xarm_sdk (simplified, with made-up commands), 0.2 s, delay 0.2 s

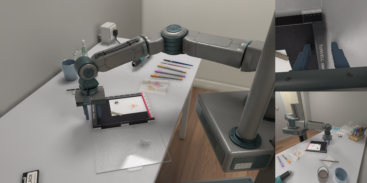R 220 623 785, 1 -2 -100, -10 100 -2, 38. Camera -556 511 1428, 82 -7 -57, -9 -100 0
arm.set_servo_cartesian([219.8, 623.2, 784.5, -179.0, 0.4, -174.4])
arm.set_gripper_position(294)

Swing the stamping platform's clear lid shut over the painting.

arm.set_servo_cartesian([219.4, 621.2, 779.0, -179.0, 0.4, -174.5])
